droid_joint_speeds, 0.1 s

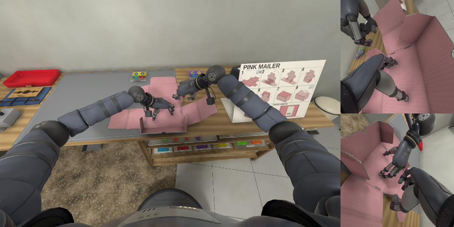R joints 53 32 -51 91 72 -67 -50, 591 -88 101, 33 -2 -94, 6 100 0, 20, tips 16 22 107, 17 72 108, 6 43 75, -10 40 66, -21 39 59. L joints 58 29 -73 87 74 -52 -19, 549 25 15, 2 -1 -100, -37 93 -2, 95, tips 13 9 124, 21 -99 126, 4 -104 124, -12 -101 121, -28 -99 105. Torso joints 636. Base. Head -2 52. Camera 122 -2 580, 62 -2 -79, -3 -100 0

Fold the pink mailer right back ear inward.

[0.30, -0.51, 0.03, -1.29, 0.13, 0.18, -0.90, 0.79, 0.000, 0.000, 0.000, 0.000, 0.000, 0.000, 0.000, 0.000, 0.000, 0.000, 0.000, 0.000, 0.000, 0.000, 0.000, 0.00, 0.00, 0.00, 0.00, 0.00, 0.00, 0.00, 0.16, 0.000, 0.000, 0.000, 0.000, 0.000, 0.000, 0.000, 0.000, 0.000, 0.000, 0.000, 0.000, 0.000, 0.000, 0.000, 0.000, 0.000, 0.000, 0.00, 0.00, 0.00]
